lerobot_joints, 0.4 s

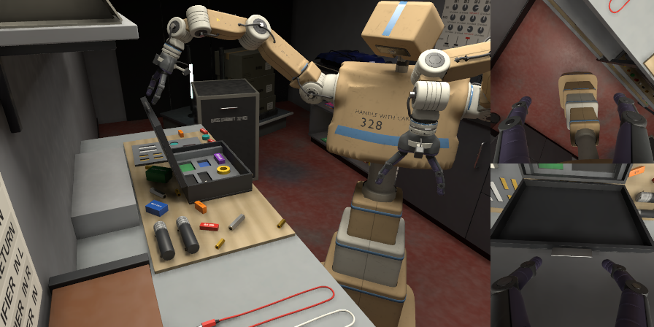R joints -14 137 -18 50 -53 47 36, 342 -771 364, 36 -35 -87, 71 71 0, 96, tips 0 -56 146, 0 56 147. L joints 133 -6 -119 76 -67 48 -99, 405 59 228, 0 0 -100, 0 -100 0, 126, tips 0 75 146, 0 -74 147. Torso joints 509. Base. Camera 1298 -31 686, -83 -34 -45, -38 92 -1
{"right_j1.pos": -14.2, "right_j2.pos": 136.5, "right_j3.pos": -17.9, "right_j4.pos": 49.9, "right_j5.pos": -53.4, "right_j6.pos": 46.7, "right_j7.pos": 35.8, "right_grip.pos": 76, "right_thumb_x.pos": 0.0, "right_thumb_y.pos": -56.5, "right_thumb_z.pos": 146.2, "right_index_x.pos": 0.0, "right_index_y.pos": 55.9, "right_index_z.pos": 146.8, "left_j1.pos": 132.6, "left_j2.pos": -6.3, "left_j3.pos": -119.0, "left_j4.pos": 76.2, "left_j5.pos": -67.4, "left_j6.pos": 47.8, "left_j7.pos": -98.7, "left_grip.pos": 100, "left_thumb_x.pos": 0.0, "left_thumb_y.pos": 74.6, "left_thumb_z.pos": 146.0, "left_index_x.pos": 0.0, "left_index_y.pos": -74.0, "left_index_z.pos": 146.6, "t1.pos": 509.2, "forward.pos": 0.0, "left.pos": 0.0, "turn_left.pos": 0.0}

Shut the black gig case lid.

{"right_j1.pos": -17.5, "right_j2.pos": 133.8, "right_j3.pos": -16.1, "right_j4.pos": 49.1, "right_j5.pos": -50.9, "right_j6.pos": 44.0, "right_j7.pos": 37.5, "right_grip.pos": 76, "right_thumb_x.pos": 0.0, "right_thumb_y.pos": -56.2, "right_thumb_z.pos": 146.0, "right_index_x.pos": 0.0, "right_index_y.pos": 56.4, "right_index_z.pos": 146.8, "left_j1.pos": 132.6, "left_j2.pos": -6.3, "left_j3.pos": -118.9, "left_j4.pos": 76.3, "left_j5.pos": -67.4, "left_j6.pos": 47.7, "left_j7.pos": -98.6, "left_grip.pos": 100, "left_thumb_x.pos": 0.0, "left_thumb_y.pos": 74.6, "left_thumb_z.pos": 146.0, "left_index_x.pos": 0.0, "left_index_y.pos": -74.0, "left_index_z.pos": 146.6, "t1.pos": 509.2, "forward.pos": 0.0, "left.pos": 0.1, "turn_left.pos": 0.0}
